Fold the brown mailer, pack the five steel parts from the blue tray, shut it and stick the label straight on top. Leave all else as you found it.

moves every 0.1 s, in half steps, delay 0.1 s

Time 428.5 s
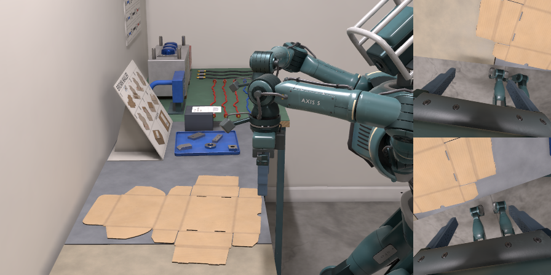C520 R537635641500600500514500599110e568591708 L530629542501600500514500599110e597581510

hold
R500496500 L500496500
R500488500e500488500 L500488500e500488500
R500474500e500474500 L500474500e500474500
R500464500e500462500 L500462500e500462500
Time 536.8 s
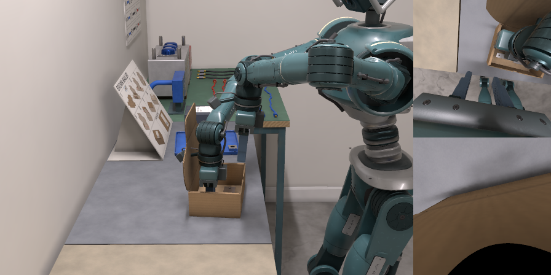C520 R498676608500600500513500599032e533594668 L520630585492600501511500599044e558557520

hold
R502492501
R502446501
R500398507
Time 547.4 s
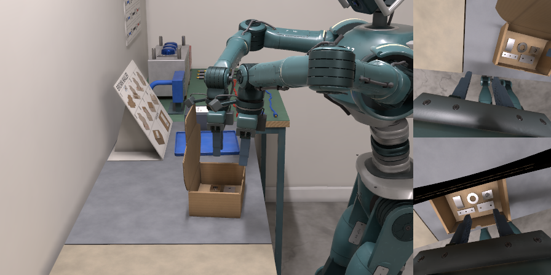C520 R505644628500600499516501599046e534570696 L521630577492600501515500599044e557557512

B491535484
B491534484
B492532485
B493529487
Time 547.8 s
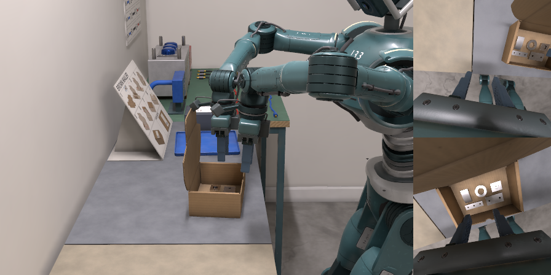C520 R509644617500600499521501598046e542570682 L522630565492600502520500598044e554557497

B494525489
B495519491
B496513494
B498506497
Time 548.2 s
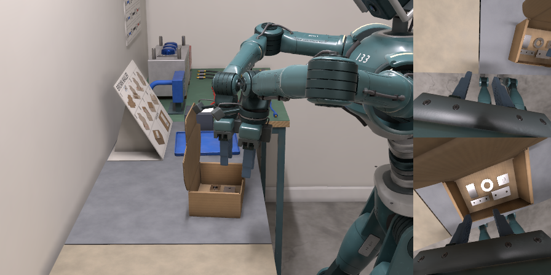C520 R510644612500600500524500597046e544570676 L522630559492600502522500597044e553557491

hold
hold
R500486539500530500500 L487496513501464498500
R503470574500560500500 L474490524503430495500
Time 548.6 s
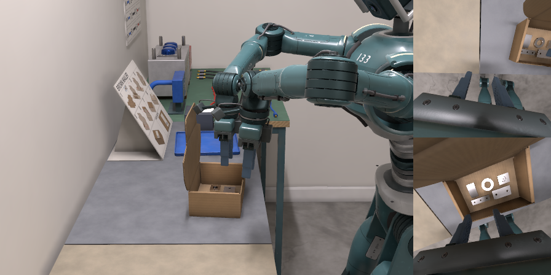C520 R511643614500600500532500595046e546570678 L521630560492600502513500599044e551556491

R502462593500574500500 L470488530502416494500e471482543
R502464593498574499500 L467488531502414494500e473478547
R502464590500572500500 L465488530502414494500
R503464589501572498500 L462488532503416495500
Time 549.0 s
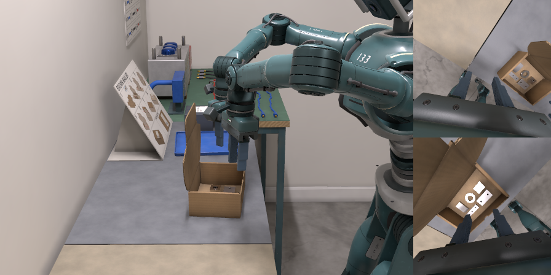C520 R511636632499600499572501569046e552565690 L515627566496600499459499591044e547553498

R500464589501572498500 L450488539503416495500
R490464587500572500500e539478546 L437488547503416495500
R461468575500568500500e522484522 L422490556501426496500
R433472561499564497500e497494493 L409492560499438497500
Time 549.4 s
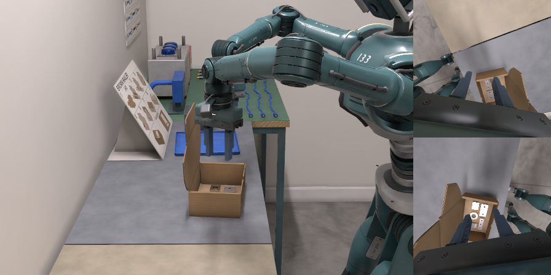C520 R509628650499600500597501523046e560561702 L503625574501600500413501550044e540552510

R407482541501552496500e469504460 L402494560499446497500
R401488522501538496500e453508437 L407494556501452498500
R435494507501520496500 L443496534500472500500
R477498502 L481498511
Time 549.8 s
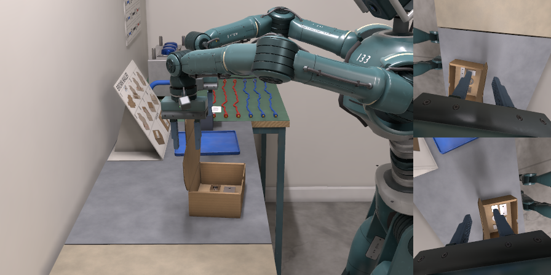C520 R490624658504600499599496487046e554561693 L483623587504600500401504513044e532556533

hold
R501500498501498503500
hold
L498502499
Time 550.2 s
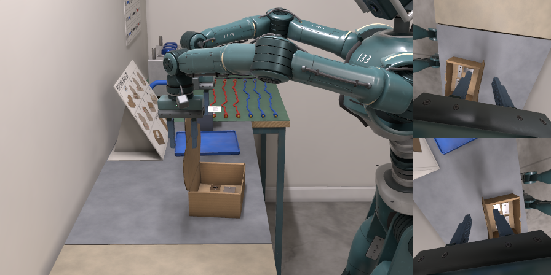C520 R490624658503600499599497487046e554562693 L483623587503600500401503513044e532556533

hold
hold
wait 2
R503530502499502497500 L500532500498496499500
R508558506499504497484 L501560503499494497486
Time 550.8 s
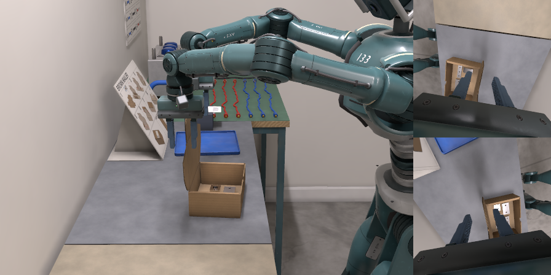C520 R490624658503600499599497487046e554563693 L483624587503600500401503513044e531557533

R506556506 L499556504
R503534502500502500471 L501532503500498500472
R503518499 L502518501
R503512499500500500473 L502512501500500500474
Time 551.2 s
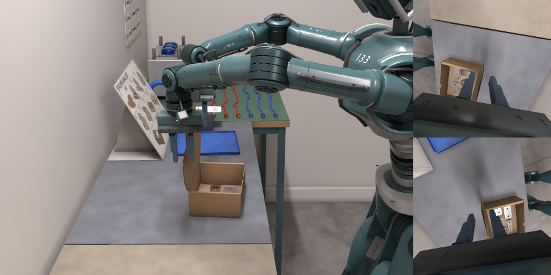C520 R491634659504600499599496485027e554566694 L483634587504600499401504510026e530561534

L500506500
hold
hold
R500500500500504500500 L501500498500496500500
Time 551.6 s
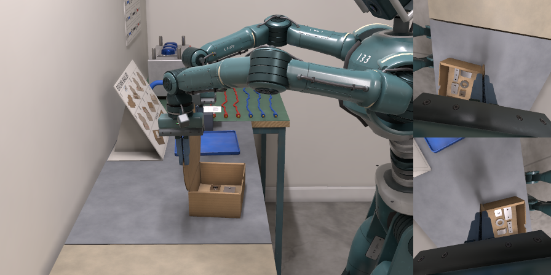C520 R491636659504600499599496485002e553567694 L483635587504600499401504510002e530562534

R507500497500526500500 L509500501500474500500e503488499
R516498494503550499500 L518500502498450499500e506480499
R521498490503562499500 L521500505497440501500
R519498489503564499500 L523500506497438501500
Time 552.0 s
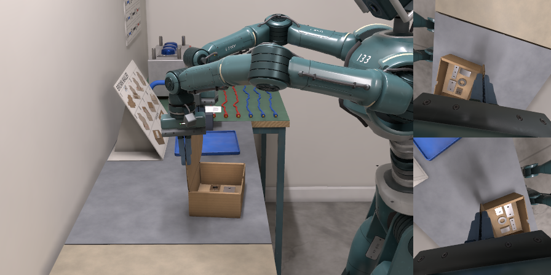C520 R494636658504600499592496462002e555565696 L485635587505600499401504486002e531559534

R517500485502564501500 L522500510497436501500
R516500484502564501500 L521500512497436501500
R514500483502564501500 L522500515499438502500
R512500482502564501500e501484496 L518500517499438502500
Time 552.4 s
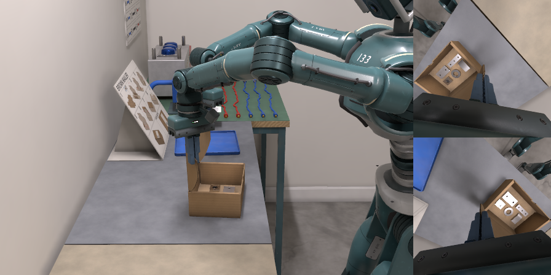C520 R498636655504600500569497428002e555564696 L489635589504600499415503447002e532556534

R511500481501564498500e500484493 L517500518497438501500
R509500480501564498500e498484489 L514500519498438499500
R507500478502564501500e498488489 L513500521499436502500e500498507
R507500478501566503500e498488492 L513500521499436504500
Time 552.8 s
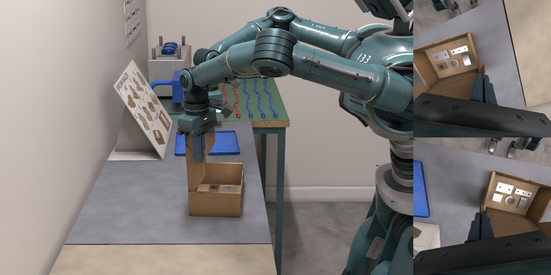C520 R500635650503600499524499403002e555560694 L493635593503600499453501412002e533553537

R507502478501564506500 L513502521501438506500
R509506480501560513500 L517506518503442514500e504488498
R520516485503548531500 L525516510508456532500e507482478
R533524491504532548500 L535526502511472548500e511480469
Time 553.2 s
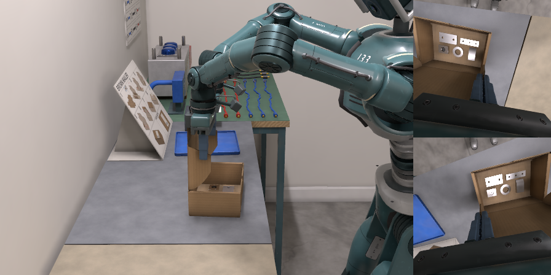C520 R502636646498600500484500401002e555557693 L496635597498600500490500401002e533551538

R541532493505516554500 L538532497509484554500e511482481
R540534498508508553500 L535536495509492554500e507484504
R534538499507502551500e495514504 L530540491509496552500e498498525
R532542500507500551500e482546502 L528544490507498551500e486528532
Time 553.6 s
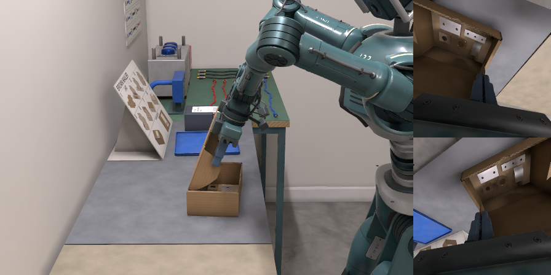C520 R509642644460591506472494404002e560551696 L504641597460591505501506400002e535547535

R526540501506500548500e476570500 L524542492506500548500e474564521
R519536501508498542500e475576498 L517538492505502542500e471586512
R512532501508498534500e476566486 L513536492503502536500e474590507
R512530501508498532500e462522438 L510532492502502533511e481590507
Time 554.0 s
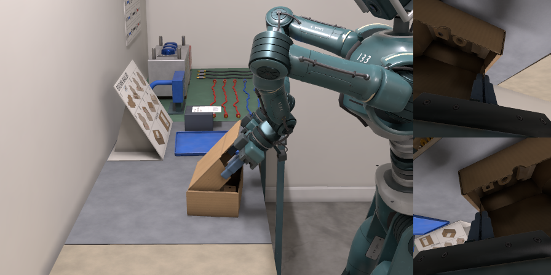C520 R514650643430571510477490403002e555563696 L509649597430571509497510401002e531557540

R509518501505498521500e466490432 L507522493501502520500e492560502
Re486486464
hold
L504498501
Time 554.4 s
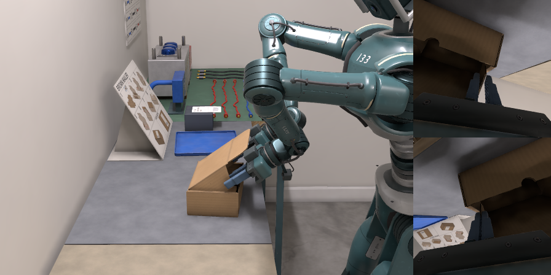C520 R516654643420559511479490403002e550565685 L510653596420559511494510401013e528570541

L522490493493506493500
R501500498499500502500 L542478485483512482500
L536476471470526470500
L520484456459538460500e522438414
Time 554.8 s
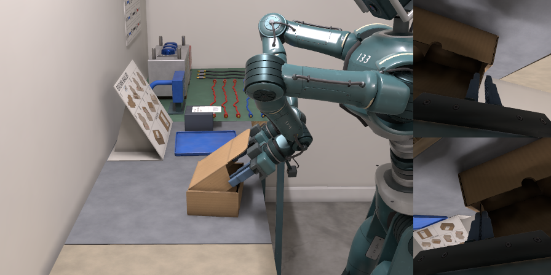C520 R516654643420559511479490403002e549565686 L515651594425565511490505401013e529565539

L502482453460550459500e531450389
L492476461471560461500e543438404
L487472472481560468500e547428437
R500500500 L487472479486554474500
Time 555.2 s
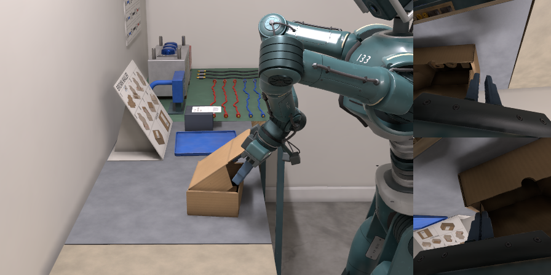C520 R516654643420559511479490403002e550565686 L517647585451586513454487412013e536552520

L490474483488550478513
L488470492490548479500e521480476
L491466503489548481525e506520463
L494468513491546482500e493540467
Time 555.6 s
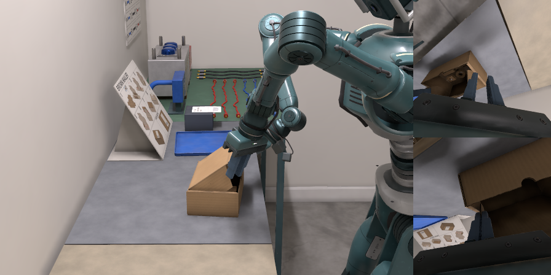C520 R516654643420559511479490403002e549565686 L514639582476595520421493439029e543544512

L499470519493542486521e488536485
L499468523493538488500e487524501
L498468525492536490520
L498468528493536488500
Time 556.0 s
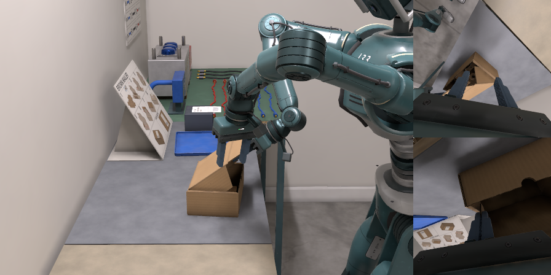C520 R516654643420559511479490403002e549565686 L513633586490597521407498463054e542549510

L500470529495536487519
L502476547490536479500
L506486574485538466514
L507498589483536457500
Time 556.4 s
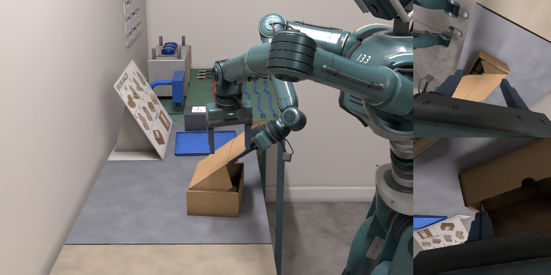C520 R516654643420559511479490403002e550565686 L513627593506599516401508489082e537551518

L509512588484530456500
L505524575486524459505
L501538556489516466500
L497548544491508470500
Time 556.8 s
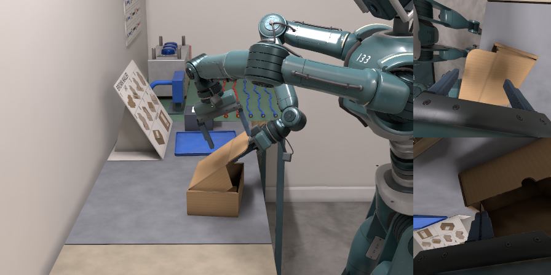C520 R516654643420559511479490403002e549565686 L514629611539592499408539509097e530563548

L497546534494506477500
L498526518496502488500
hold
hold
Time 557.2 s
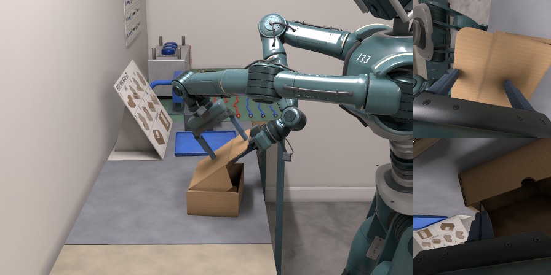C520 R516654643420559511479490403002e549565686 L514637618555583492418556511097e532577567

L497500501501500503500
L499502502500500500500
L501510503499502494500
R500500500500500500511 L502514504498502492500
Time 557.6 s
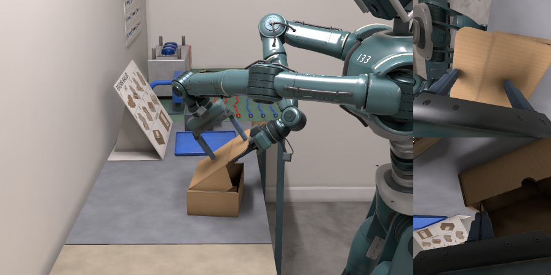C520 R516654643420559511479490403002e550565686 L513637618555583492417555511097e532577567

L502510504
L502504501
hold
R507496500501498496500
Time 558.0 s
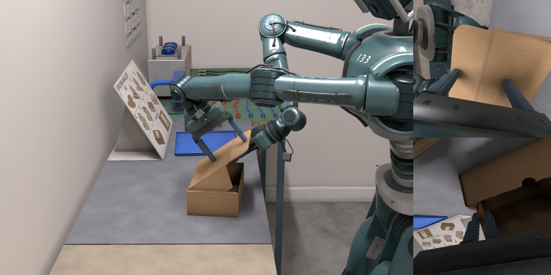C520 R516654643420559511479490403013e549565686 L514639619557581491419558511097e533580570

R530484506504494483500e521484533
R545474518510488468500e544466571
R540472541511476447500e581448602
R526476554508466438500e597424592
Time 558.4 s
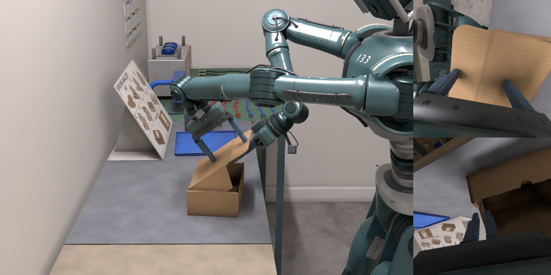C520 R521651645428568510483496402013e554561693 L514639619557581492419558512097e533580570

R510474543500464450500
R498472528493468464500e564436526
R490472525492470468500e551462525
R482472527488476471495e540490530
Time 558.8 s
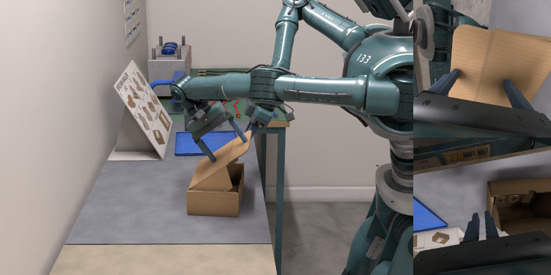C520 R524645655459591495510499400013e574545708 L514639619557581492419558512097e533580570

R455480528480492469500e521532536
R429488527472510469492e498572535 L502504501502500501500
R416500518470520470500e473586518 L506514499501500513500
R411506507470524473500e456576494 L513526499504500527500
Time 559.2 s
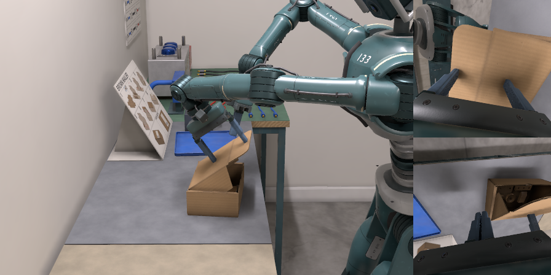C520 R515641660477595481511484402000e576552714 L514639619557582492419558512097e533580570

R411516481477520477500e431554459 L517534497505500535500
R411528453485514480500e418548433 L518536495506500538500
R414534435490510483500e414552416 L517538497506500538500
R414538430491510484500e420558403 L514538497508500539500e499460473
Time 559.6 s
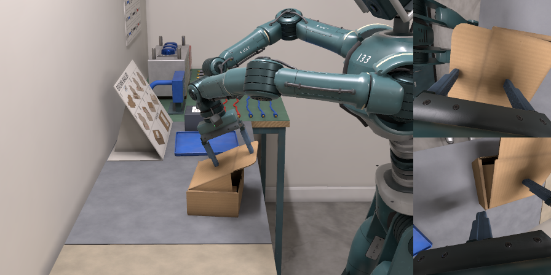C520 R496644656491594467493467406000e563566706 L517646619536593494408537513097e530572558

R433538421492506490500e435552403 L510540499507502541500e504458486
R459540407496504495500 L507538500507502543500
R479550413 L504540501508500546500
R490560433 L500540500508500549497e514466526
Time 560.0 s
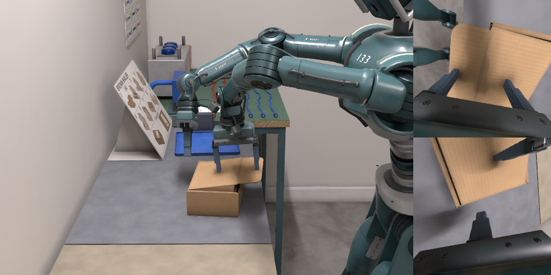C520 R482653639498592462485462409000e549577686 L520654618506600499401506515097e530563555

R503560459 L497532501506500545500e511480527
R517548478 L492518502505500539497e505496518
R516528491 L489516502506500538500e502508516
R507512497 L486516503507500536500e498520513
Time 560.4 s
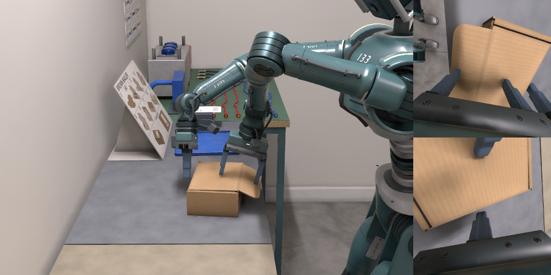C520 R483664629498593462485463408000e546584679 L519660618474597503405474514091e533558559

L491512503505500525500e496524507
L492508502501498513500
hold
L492506502501498503507
